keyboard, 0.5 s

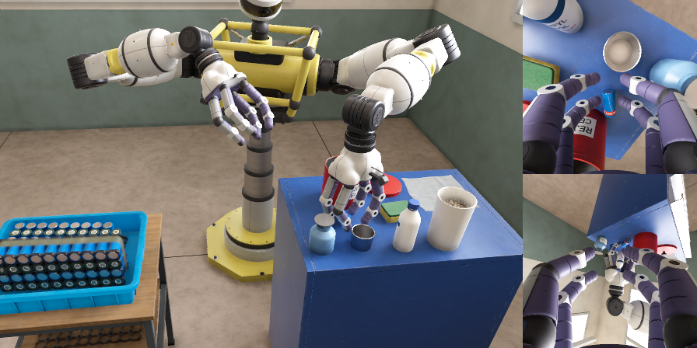R -6 630 1210, 56 64 -53, 56 18 81, 60, tips 30 -43 235, 29 42 235, -29 43 235, -29 -42 235. L 293 827 1049, 3 100 -4, -86 1 -51, 41, tips 29 33 234, 29 -33 235, -29 -33 235, -29 33 235. Camera 1008, 2 55 84, 100 -3 0

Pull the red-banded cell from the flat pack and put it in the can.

L> f11
